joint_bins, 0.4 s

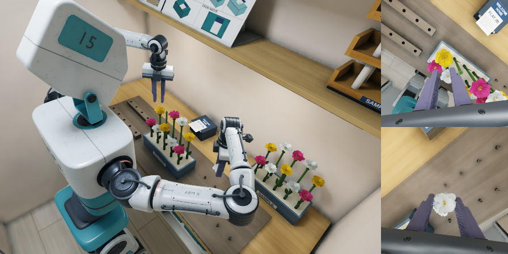R joints 106 58 -100 106 98 -90 96, 445 -285 154, 0 0 -100, -74 -67 0, 45. L joints 131 27 -105 94 -54 92 -74, 419 101 311, 0 0 -100, 67 -74 0, 24. Torso joints 398. Base. Camera -105 -582 945, 55 49 -68, 72 -69 9

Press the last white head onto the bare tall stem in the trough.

148 90 143 115 155 108 156 72 137 186 121 169 116 138 114 124 129 128 128 128
